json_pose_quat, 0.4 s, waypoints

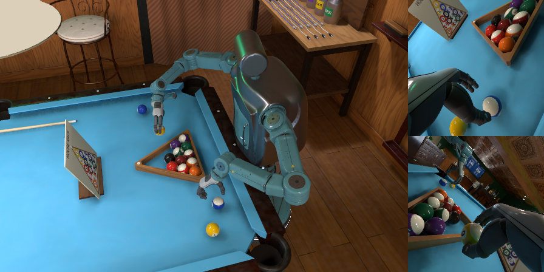R 528 -144 867, 11 37 -92, 27 88 39, 51, tips 15 14 124, 21 80 125, 4 80 125. L 379 305 850, -29 11 -95, -89 33 31, 63, tips 15 -8 125, 22 -86 125, 4 -85 126. Base. Camera 684 1186 2063, -20 -70 -68, -96 27 1
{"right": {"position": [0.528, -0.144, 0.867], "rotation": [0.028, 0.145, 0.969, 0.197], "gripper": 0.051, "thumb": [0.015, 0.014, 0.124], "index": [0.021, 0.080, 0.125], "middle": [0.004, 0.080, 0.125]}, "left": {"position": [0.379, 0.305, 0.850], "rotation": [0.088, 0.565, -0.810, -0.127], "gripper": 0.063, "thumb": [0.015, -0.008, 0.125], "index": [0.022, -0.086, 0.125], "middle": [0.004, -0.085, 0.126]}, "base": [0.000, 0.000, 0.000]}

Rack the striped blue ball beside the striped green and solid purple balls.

{"right": {"position": [0.546, -0.044, 0.870], "rotation": [0.032, 0.135, 0.960, 0.243], "gripper": 0.036, "thumb": [0.016, 0.028, 0.122], "index": [0.021, 0.071, 0.124], "middle": [0.004, 0.074, 0.124]}, "left": {"position": [0.379, 0.306, 0.849], "rotation": [0.088, 0.566, -0.810, -0.127], "gripper": 0.064, "thumb": [0.015, -0.008, 0.124], "index": [0.021, -0.085, 0.125], "middle": [0.004, -0.086, 0.126]}}
